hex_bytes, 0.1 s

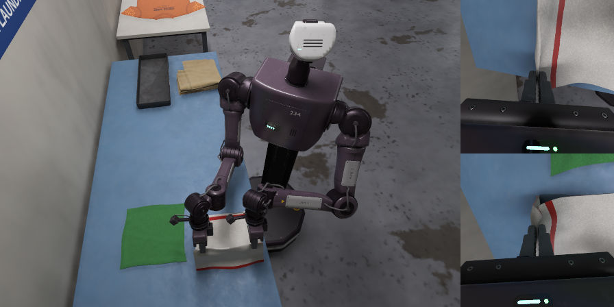R -102 987 306, 4 92 -39, -7 40 92, 4. L 89 986 321, 3 92 -39, -8 39 92, 4. Base. Camera 1105, 0 80 60, 100 0 0

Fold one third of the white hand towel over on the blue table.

7FA7C4783873824844FFF7F979679C870829840FFF800800800
